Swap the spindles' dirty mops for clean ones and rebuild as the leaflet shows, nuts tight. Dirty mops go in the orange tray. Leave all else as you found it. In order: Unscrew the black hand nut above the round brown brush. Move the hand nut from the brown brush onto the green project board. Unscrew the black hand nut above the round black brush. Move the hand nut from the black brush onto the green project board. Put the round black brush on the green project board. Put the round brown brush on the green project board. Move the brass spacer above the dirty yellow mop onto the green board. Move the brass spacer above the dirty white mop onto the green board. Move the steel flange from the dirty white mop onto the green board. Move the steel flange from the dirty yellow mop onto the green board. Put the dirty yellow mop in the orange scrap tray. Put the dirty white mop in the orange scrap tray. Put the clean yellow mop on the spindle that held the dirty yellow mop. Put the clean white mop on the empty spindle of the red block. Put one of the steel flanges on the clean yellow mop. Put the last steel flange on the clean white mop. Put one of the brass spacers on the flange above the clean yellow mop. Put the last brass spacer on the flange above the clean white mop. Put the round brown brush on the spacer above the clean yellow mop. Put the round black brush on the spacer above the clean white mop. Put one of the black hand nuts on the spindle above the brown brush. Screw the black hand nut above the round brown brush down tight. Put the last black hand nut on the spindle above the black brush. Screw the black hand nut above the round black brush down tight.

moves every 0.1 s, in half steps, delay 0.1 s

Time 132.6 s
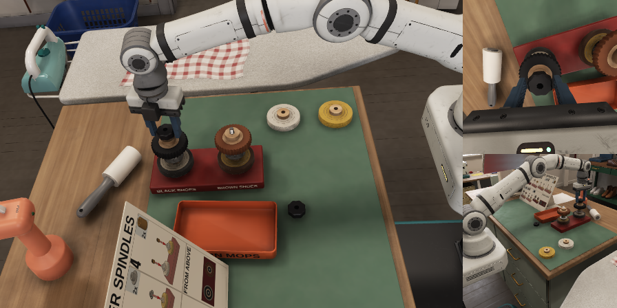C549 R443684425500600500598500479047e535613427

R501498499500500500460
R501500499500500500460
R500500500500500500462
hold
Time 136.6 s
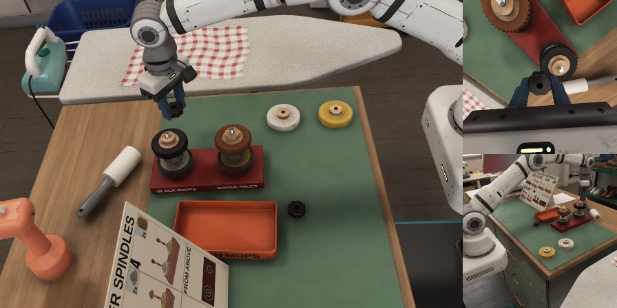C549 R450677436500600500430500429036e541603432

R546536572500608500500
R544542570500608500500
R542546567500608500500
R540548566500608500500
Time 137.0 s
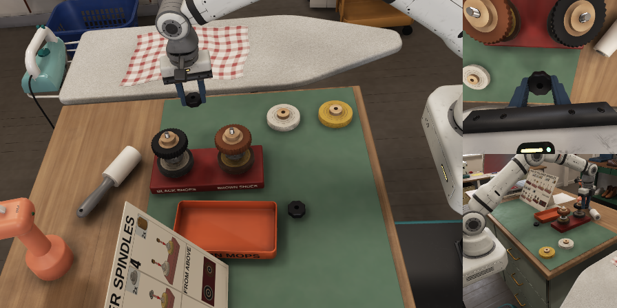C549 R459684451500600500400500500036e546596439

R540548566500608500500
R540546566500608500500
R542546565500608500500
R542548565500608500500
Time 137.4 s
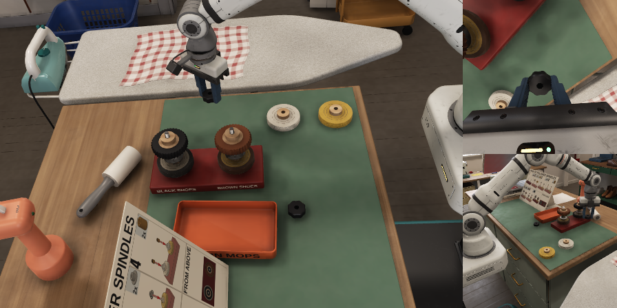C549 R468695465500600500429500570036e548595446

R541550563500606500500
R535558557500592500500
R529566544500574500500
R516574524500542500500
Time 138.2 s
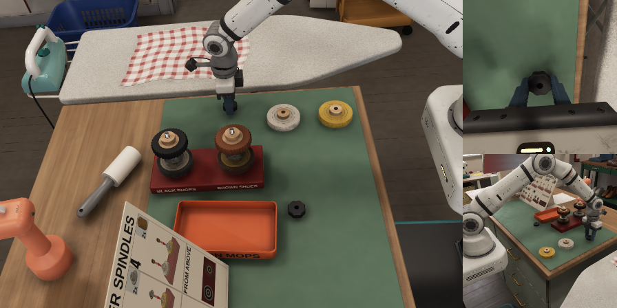C549 R477720479500600500505500600036e546603456

R500504500
hold
hold
R500502500500500500516
R500500500
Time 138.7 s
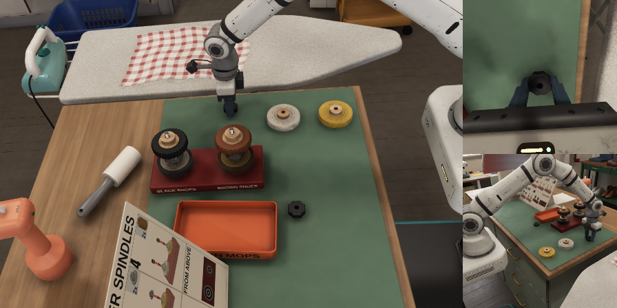C549 R477721479500600500505500600036e545604457

hold
R500494500
R501470499
R499444496
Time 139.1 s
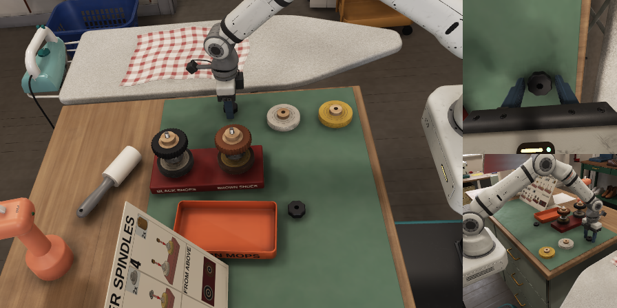C549 R477721479500600500505500600052e545604457

R496422477
R491414451
R486420427
R481430413
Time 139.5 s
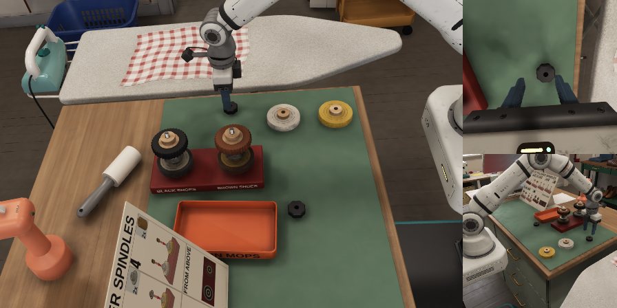C549 R476707474500600500505500600052e549596452

R475438407500500500500
R471440405
R462446407
R450452411
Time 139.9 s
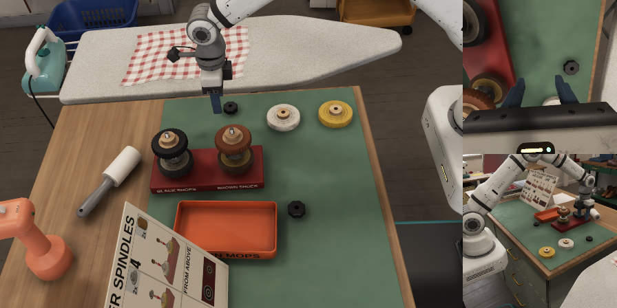C549 R471693455500600500505500600052e551590442

R435464413
R425472417
R418480423
R419484433
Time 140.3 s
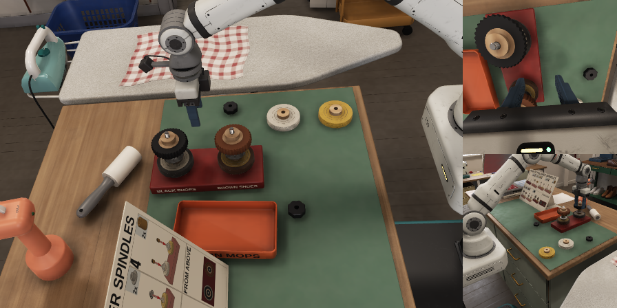C549 R458685437500600500504500600052e546596433

R435490448
R457494464
R478496482
hold
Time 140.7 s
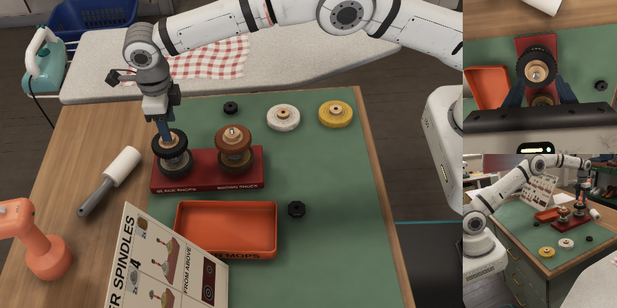C549 R444682426500600500504500600052e536611428

hold
hold
R501512501
R501526501
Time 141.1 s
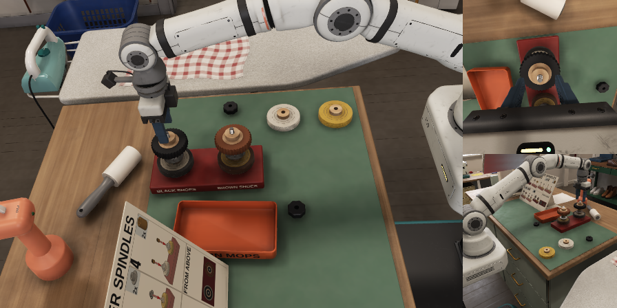C549 R443682425500600500504500600052e535613427

R500530500
R500526500
R501514499
hold
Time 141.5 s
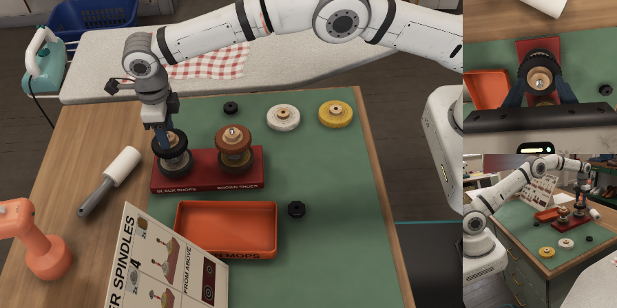C549 R443687425500600500504500600052e535614427

R500498500
hold
R500500500500500500460
R500500500500500500460
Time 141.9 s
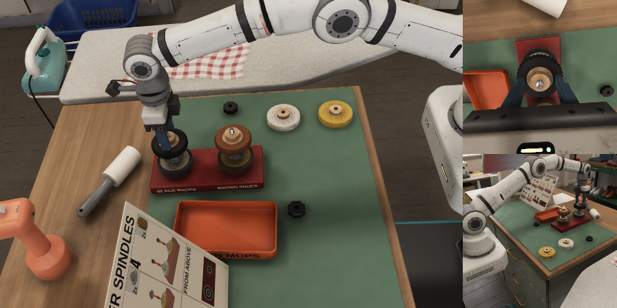C549 R443688425500600500504500600052e535614427

R500498500501500501460
R500498500501500501460
R500498500500500500500
hold
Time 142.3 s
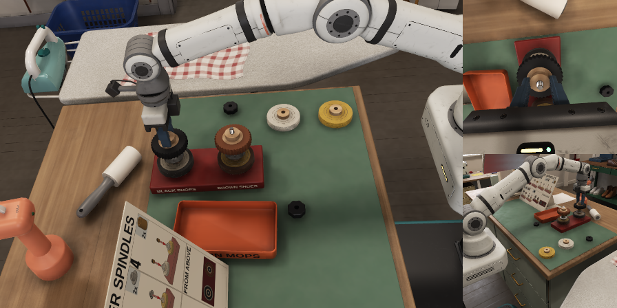C549 R443688425500600500504500600033e535613427

R501496501
R503470500
R503440500
R503418503
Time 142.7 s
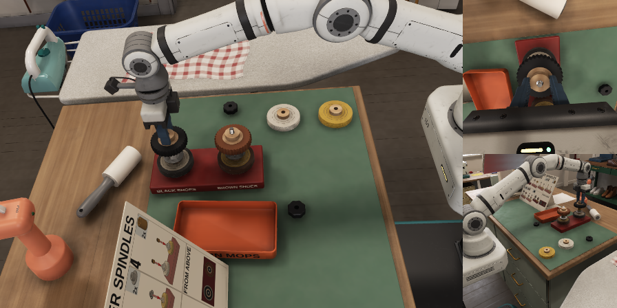C549 R443684425500600500504500600033e535613427

R508416512
R523438538
R542472567
R552502588
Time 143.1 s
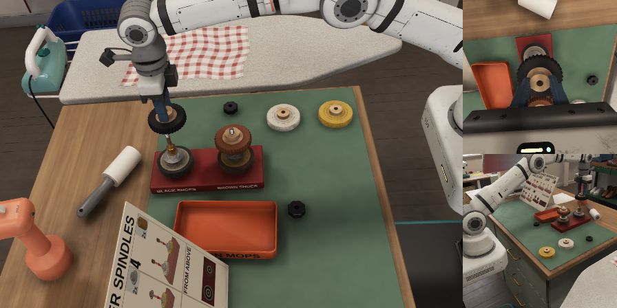C549 R446670430500600500504500600033e538607429

R556522592
R551552583
R542578570
R534598556
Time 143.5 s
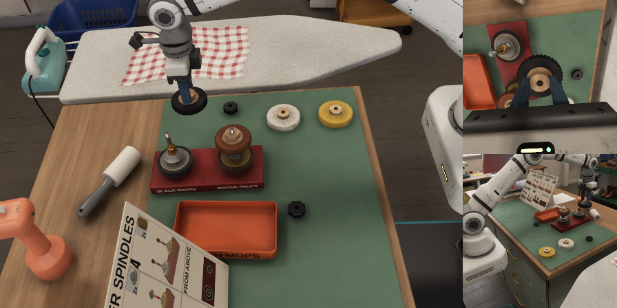C549 R457678448500600500504500600033e546596437

R527604545
R522604537
R517602528
R509594516
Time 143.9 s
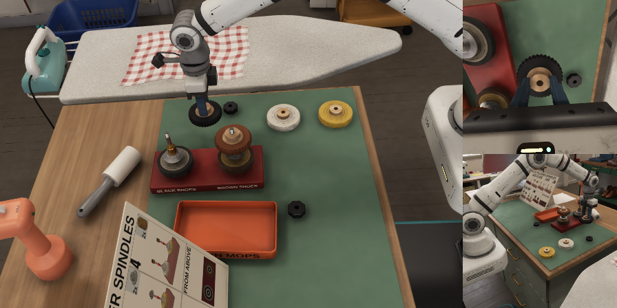C549 R463699457500600500505500600033e545598443

R504582504
R500560500
R500538500
R500516500
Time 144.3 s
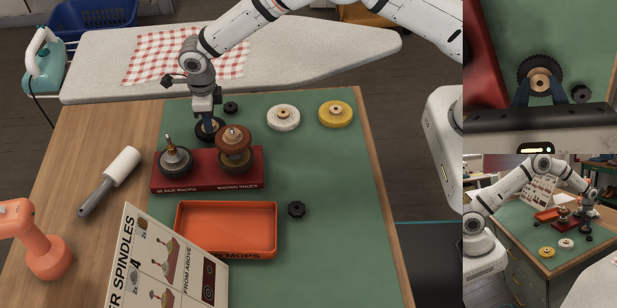C549 R463715459500600500505500600033e541605445

hold
R501504499
hold
R501504499500500500519
R501502499
